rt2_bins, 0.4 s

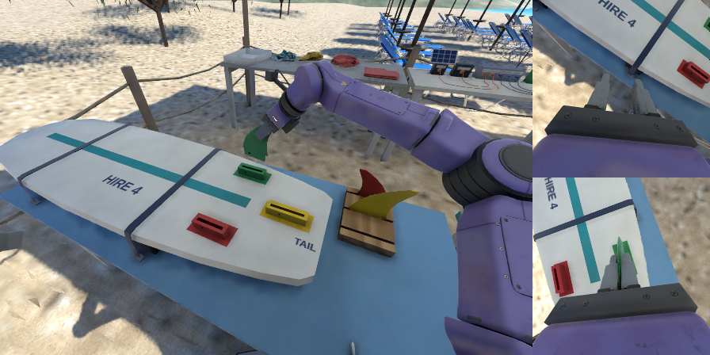R 640 -62 290, 40 50 -77, 78 -63 0, 9. L 350 411 288, 64 -5 -77, -8 -100 0, 40. Base. Head -7 42. Camera 133 -10 578, 73 -9 -67, -12 -99 0

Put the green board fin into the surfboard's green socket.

0 132 134 104 128 127 146 255 128 128 128 128 128 128 146 128 128 128 128 128
